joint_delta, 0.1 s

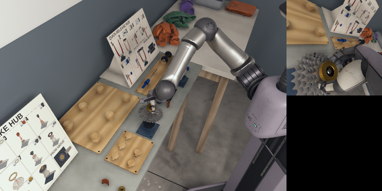R joints 135 30 30 106 -78 -84 149, 462 -229 965, 0 0 -100, -11 -99 0, 48, tips 13 9 104, 20 70 105, 5 70 106, -8 35 51. Torso joints 768. Base. Camera 821 613 1816, -26 -71 -66, -96 27 10

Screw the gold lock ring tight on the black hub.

R577577461642301620306501t500500500i500500500m500500500r500499503 T499 B500500500
